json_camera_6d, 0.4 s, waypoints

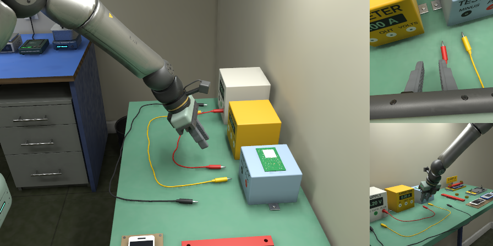R 50 46 954, 52 74 44, -10 56 -82, 24. Base. Camera 624, -1 -85 -53
{"arm": {"position": [0.050, 0.046, 0.954], "rotation": [0.850, -0.379, -0.366, -0.105, 0.559, -0.823], "gripper": 0.024}, "base": [0.000, 0.000, 0.000]}

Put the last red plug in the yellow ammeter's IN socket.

{"arm": {"position": [0.050, 0.066, 0.932], "rotation": [0.851, -0.373, -0.370, -0.133, 0.529, -0.838], "gripper": 0.024}, "base": [0.000, 0.000, 0.000]}
